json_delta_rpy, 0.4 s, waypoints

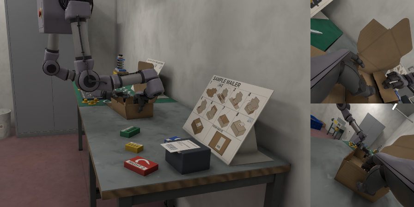R 367 -116 55, 0 37 -93, 0 93 37, 34, tips 16 28 123, 23 77 125, 5 77 125, -11 40 63, -27 38 57. L 366 107 69, 2 -99 -10, -100 -3 9, 42, tips 22 -4 124, 23 -79 126, 5 -43 73, -11 -40 64, -27 -38 59. Base. Camera -215 -1432 420, 45 86 -23, 89 -46 3

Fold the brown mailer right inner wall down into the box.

{"right": {"position": {"x": 0.0, "y": -6.4, "z": -2.4}, "rotation": {"roll": 8.6, "pitch": 0.0, "yaw": 0.0}, "grip": 0.20, "thumb": {"thumb_x": 0.0, "thumb_y": 1.6, "thumb_z": 0.0}, "index": {"index_x": 0.0, "index_y": -5.2, "index_z": -0.8}, "middle": {"middle_x": 0.0, "middle_y": -3.7, "middle_z": -0.6}, "ring": {"ring_x": 0.0, "ring_y": 0.0, "ring_z": -0.1}, "little": {"little_x": 0.0, "little_y": 0.0, "little_z": -0.1}}, "left": {"position": {"x": -0.1, "y": 0.4, "z": -7.5}, "rotation": {"roll": 0.1, "pitch": 0.7, "yaw": -0.1}, "grip": 0.49, "thumb": {"thumb_x": -7.1, "thumb_y": -0.2, "thumb_z": -0.2}, "index": {"index_x": 1.0, "index_y": -10.6, "index_z": -0.5}, "middle": {"middle_x": 0.0, "middle_y": 0.0, "middle_z": 0.1}, "ring": {"ring_x": 0.0, "ring_y": 0.0, "ring_z": -0.3}, "little": {"little_x": 0.0, "little_y": 0.0, "little_z": 0.1}}, "base": {"forward": 0.0, "left": -0.1, "turn_left": 0.0}}
